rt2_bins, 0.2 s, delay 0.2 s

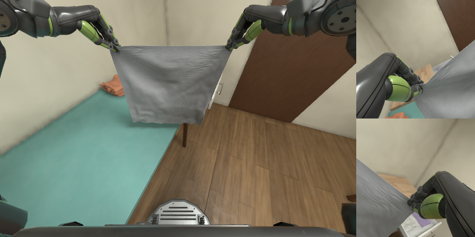R 514 -163 1244, 42 36 -83, 78 32 54, 0, tips 13 44 124, 22 48 125, 4 48 126, -12 47 122, -28 49 109. L 514 196 1243, 43 -35 -83, -79 30 -54, 0, tips 14 -40 125, 22 -51 126, 5 -51 126, -13 -47 121, -27 -49 110. Base. Head 0 48. Camera 101 0 1366, 67 0 -74, 0 -100 0

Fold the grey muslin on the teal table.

0 125 131 128 128 128 128 255 128 128 128 128 128 128 128 128 128 128 128 128 128 128 128 128 131 128 128 128 128 255 128 128 128 128 128 128 128 128 128 128 128 128 128 128 128 128 128 128 128 128
